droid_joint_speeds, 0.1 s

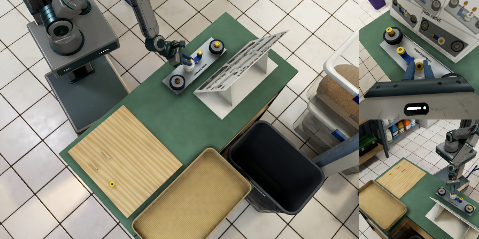R joints -83 47 -49 118 124 42 64, 452 443 79, 34 61 -72, 87 -49 -1, 22. Torso joints 492. Base. Camera 1082 -72 1486, -27 21 -94, 53 84 4

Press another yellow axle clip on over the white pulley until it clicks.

[0.01, 0.04, 0.01, 0.00, 0.05, 0.02, -0.03, 0.99, 0.000, 0.000, 0.000, 0.00]
